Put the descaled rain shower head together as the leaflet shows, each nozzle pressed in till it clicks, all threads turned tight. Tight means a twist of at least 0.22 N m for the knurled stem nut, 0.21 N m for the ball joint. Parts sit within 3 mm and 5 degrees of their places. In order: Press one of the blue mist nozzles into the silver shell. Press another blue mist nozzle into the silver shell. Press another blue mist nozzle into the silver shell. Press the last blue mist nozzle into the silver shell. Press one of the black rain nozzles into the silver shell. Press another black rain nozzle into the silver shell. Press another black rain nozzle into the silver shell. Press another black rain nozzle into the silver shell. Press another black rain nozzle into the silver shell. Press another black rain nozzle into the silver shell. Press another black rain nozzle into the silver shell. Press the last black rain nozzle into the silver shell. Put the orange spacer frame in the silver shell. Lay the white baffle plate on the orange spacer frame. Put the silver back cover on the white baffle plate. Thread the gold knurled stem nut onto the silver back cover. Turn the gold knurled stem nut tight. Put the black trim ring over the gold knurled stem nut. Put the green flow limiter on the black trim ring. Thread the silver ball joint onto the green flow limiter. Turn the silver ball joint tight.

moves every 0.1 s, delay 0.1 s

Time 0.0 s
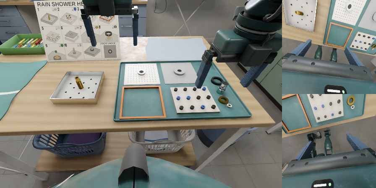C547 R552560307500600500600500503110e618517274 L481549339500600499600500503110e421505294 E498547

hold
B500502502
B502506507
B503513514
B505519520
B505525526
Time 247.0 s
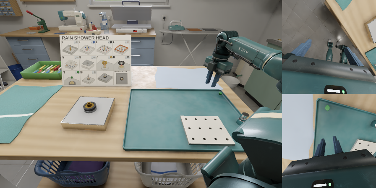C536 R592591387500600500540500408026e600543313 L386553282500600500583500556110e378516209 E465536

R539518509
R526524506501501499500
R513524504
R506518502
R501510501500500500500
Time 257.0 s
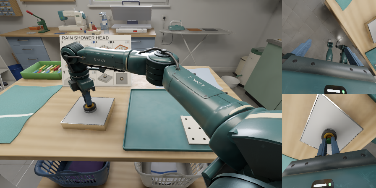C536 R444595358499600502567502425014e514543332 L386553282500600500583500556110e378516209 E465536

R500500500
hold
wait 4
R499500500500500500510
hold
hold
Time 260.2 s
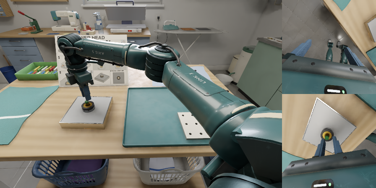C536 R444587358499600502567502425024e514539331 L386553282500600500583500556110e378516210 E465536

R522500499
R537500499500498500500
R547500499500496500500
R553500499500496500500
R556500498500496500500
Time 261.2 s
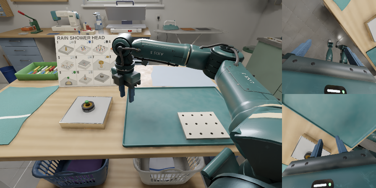C536 R489588355499600502575502434041e558541336 L386553282500600500583500556110e378516209 E465536

R558500498499496499500
R557500498499496499500
R558501498500496499500
R557501497500496499500
R558500497500496499500
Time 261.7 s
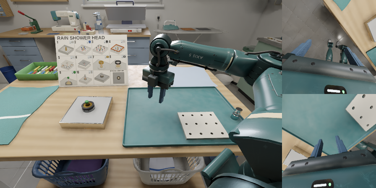C536 R519588353499600502580502439041e585543326 L386553282500600500583500556110e378516209 E465536

R558500498499496499500
R558500498499496499500
R557501497500496499500
R557501497500496500500
R557500497500496500500
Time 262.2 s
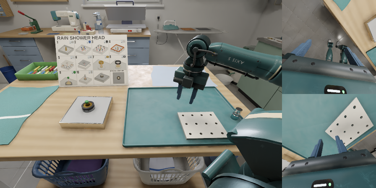C536 R549589351500600501584501445041e605544307 L386553282500600500583500556110e378516209 E465536

R558500498499496499500e521505464 Le500500500
R557500498499496499500e517507467
R556500498500496499500
R555501497500496499500
R551502497500496499500
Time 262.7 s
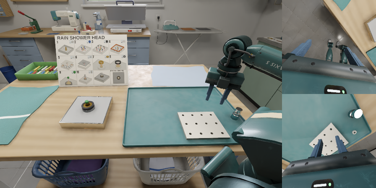C536 R578589350500600501588501452041e616545289 L386553282500600500583500556110e378516209 E465536

R543504498500496500500
R533507498
R521508499500499499500
R511508500e501502495
R504505500e500504499
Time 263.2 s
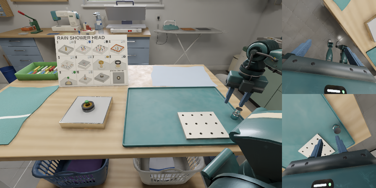C536 R596592349500600501590500456041e619545279 L386553282500600500583500556110e378516210 E465536

hold
hold
hold
hold
R509503499
R519507499
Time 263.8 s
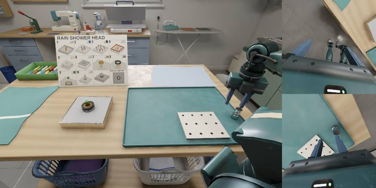C536 R596593349500600501590500456041e619547278 L386553282500600500583500556110e378516209 E465536

R522515499
R517523500
R510528500
R504528500e500502499
R500522500e500504499
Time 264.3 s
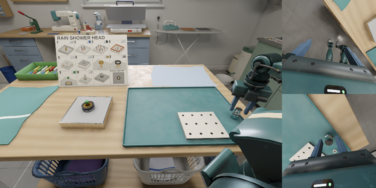C536 R605603348500600500590500456041e620546276 L386553282500600500583500556110e378516209 E465536

R499514500
R499507500
hold
R500500500
R500499500500500500460
R500500500500500500460
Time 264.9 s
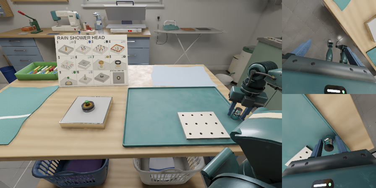C536 R604609348500600501590500456041e620547276 L386553282500600500583500556110e378516209 E465536

R500500500500500500460
hold
hold
hold
R500498500
R500490500
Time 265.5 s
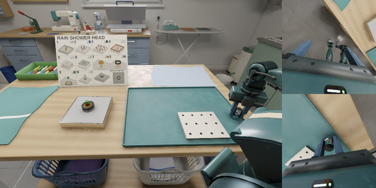C536 R604608348500600500590500456028e620547276 L386553282500600500583500556110e378516209 E465536

R500479500
R499465500
R495456500e499500504
R484453500499497500500
R472458501500494500500
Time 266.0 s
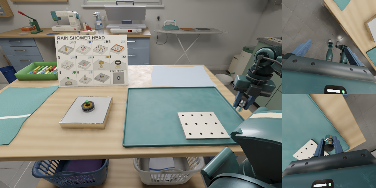C536 R603593348500600501590500456028e620547276 L386553282500600500583500556110e378517210 E465536

R458473502500490500500e495490518 Le500501500
R449488503500488500500
R444497503499487500500
R444499504500487501500
R444500504500487501500
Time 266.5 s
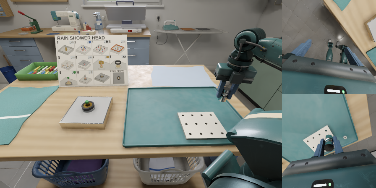C536 R580583350501600500597500474028e617544286 L386553282500600500583500556110e378517209 E465536

R444500503500487500500
R444500503500487500500
R444500503500488500500
R444500503500488501500
R444500503500487501500
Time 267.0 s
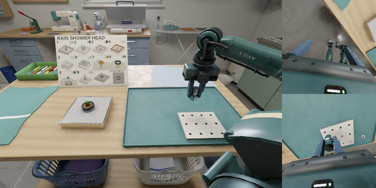C536 R551583352501600501600499497028e608543304 L386553282500600500583500556110e378517209 E465536

R444500503500487500500
R444500503500488500500e463497535 Le500501500
R444500503500488500500
R444499503500487501500
R444500502500487501500
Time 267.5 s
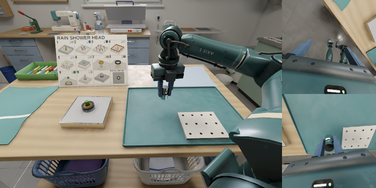C536 R522583354501600500598499520028e590542322 L386553282500600500583500556110e378517210 E465536

R445500503500488500500
R445500503500488500500
R445500502500487500500
R445500502501487501500
R445500502501488501500
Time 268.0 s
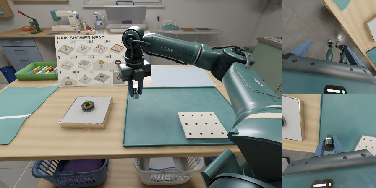C536 R493583356501600500591499542028e565542334 L386553282500600500583500556110e378517210 E465536

R445501503500488501500
R444500503500487500500
R444500503500487500500
R445500502501487500500
R448501502501487501500
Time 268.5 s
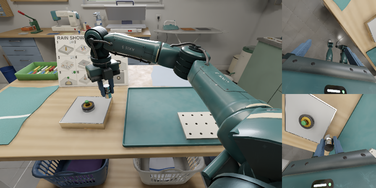C536 R464583358501600500579499561028e536541337 L386553282500600500583500556110e378517210 E465536

R452502503501488501500
R461504503500491501500
R470506502500493500500
R481508501
R490508501
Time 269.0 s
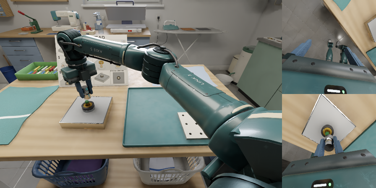C536 R443585359501600501567499574028e512540330 L386553282500600500583500556110e378517210 E465536

hold
R500501501
hold
R500500500
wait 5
R501501500
R501502500
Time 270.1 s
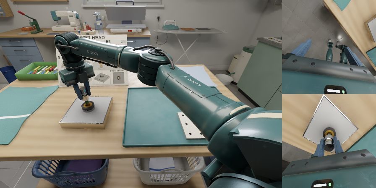C536 R441587359501600501567499574028e509541329 L386553282500600500583500556110e378517210 E465536

R501503500
R501504500
R501506500
R500506500
R500506500
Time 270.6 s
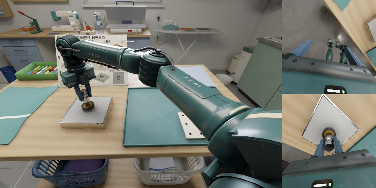C536 R442589359501600501567499574028e509542329 L386553282500600500583500556110e378517210 E465536

R499505500
R500505500
R500505500
R500506500
R500507500
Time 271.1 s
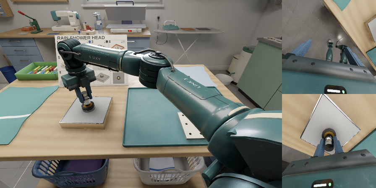C536 R442591359501600501567499574028e509543330 L386553282500600500583500556110e378517210 E465536

R500500500
hold
hold
hold
hold
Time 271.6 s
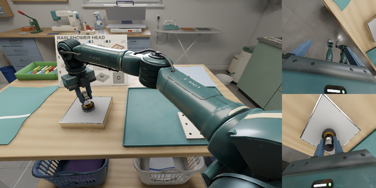C536 R442592359501600501567499574028e510543329 L386553282500600500583500556110e378517209 E465536

hold
R500499500
R500497500
R500495500501500501500
R500497500
R500501500
R500504500
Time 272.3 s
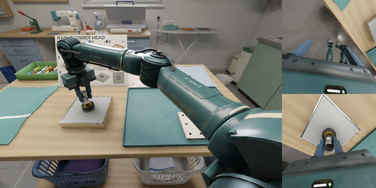C536 R442590359500600502567498574028e510543330 L386553282500600500583500556110e378517210 E465536

R500505500
R500505500
R500505499
hold
R500502499
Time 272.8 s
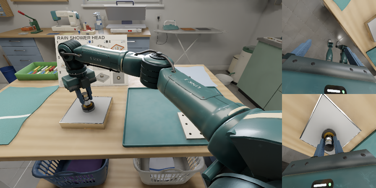C536 R442593359500600502567498574028e510544330 L386553282500600500583500556110e378517210 E465536

R500500500
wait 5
R500501499499524499500
R500502499499547499500
R500502499499558499500
R500502499499559499500
R500502499500560499500
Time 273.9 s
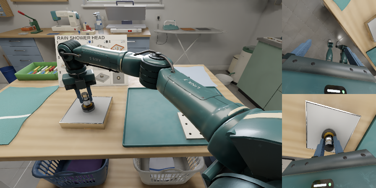C536 R442593359501600501595499530028e510544330 L386553282500600500583500556110e378517210 E465536

R500502499500560499500
R500502499500559499500
R500502499500560499500
R500502499500560499500
R500502499500559499500
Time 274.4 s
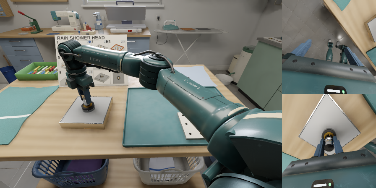C536 R442593359500600501572501430028e510544330 L386553282500600500583500556110e378517210 E465536

R500502499500559499500
R500502499500560499500
R500502499500560500500
R500502499500559500500
R500502499500560499500
